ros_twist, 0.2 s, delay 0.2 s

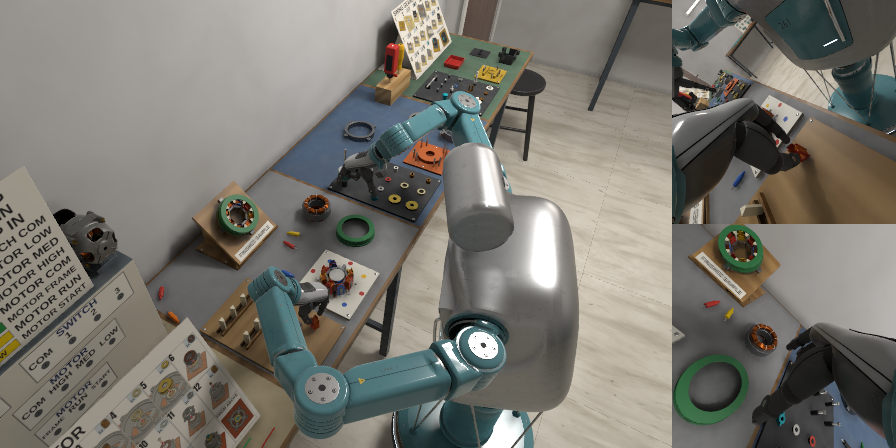R 468 -299 123, 0 0 -100, 97 -26 0, 72, tips 16 -12 123, 15 106 124, 6 43 74. L 473 113 51, 0 0 -100, 53 85 0, 10, tips 15 -29 124, 15 -65 126, 6 -44 74. Base. Camera 245 750 1062, 18 -68 -71, -97 -26 0

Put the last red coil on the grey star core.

right_twist: {linear: {x: 0.000, y: 0.000, z: 0.000}, angular: {x: 0.00, y: 0.00, z: 0.00}}
right_gripper: {position: 0.072}
right_thumb: {thumb_x: 0.000, thumb_y: 0.000, thumb_z: 0.000}
right_index: {index_x: 0.000, index_y: 0.000, index_z: 0.000}
right_middle: {middle_x: 0.000, middle_y: 0.000, middle_z: 0.000}
left_twist: {linear: {x: 0.000, y: 0.000, z: -0.002}, angular: {x: 0.00, y: 0.00, z: 0.00}}
left_gripper: {position: 0.000}
left_thumb: {thumb_x: 0.000, thumb_y: -0.009, thumb_z: 0.000}
left_index: {index_x: 0.005, index_y: 0.011, index_z: 0.000}
left_middle: {middle_x: 0.000, middle_y: 0.000, middle_z: 0.000}
cmd_vel: {linear: {x: 0.000, y: 0.000}, angular: {z: 0.00}}
